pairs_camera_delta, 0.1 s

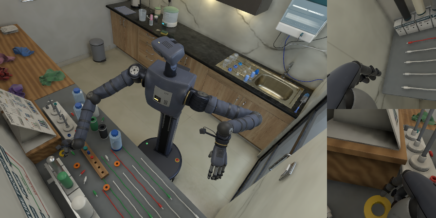R -675 291 1227, -47 76 45, -57 -65 50, 32, tips 15 15 124, 15 78 125, 6 45 63, -10 42 56, -22 41 51. L 242 297 943, -11 67 74, 16 -72 67, 96, tips 15 12 123, 21 -106 124, 4 -106 125, -13 -107 122, -28 -104 102. Base. Camera 2079, 11 -67 -74

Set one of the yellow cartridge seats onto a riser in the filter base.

R: position x=+2 y=-24 z=-23 rotation rx=+0.0 ry=+0.4 rz=+0.0 grip=-15 thumb thumb_x=+1 thumb_y=+11 thumb_z=-2 index index_x=+1 index_y=-11 index_z=-2 middle middle_x=+0 middle_y=+0 middle_z=+0 ring ring_x=+0 ring_y=+1 ring_z=-1 little little_x=+1 little_y=-1 little_z=+1 | L: position x=+0 y=+0 z=+0 | base forward=+0 left=+0 turn_left=+0.0
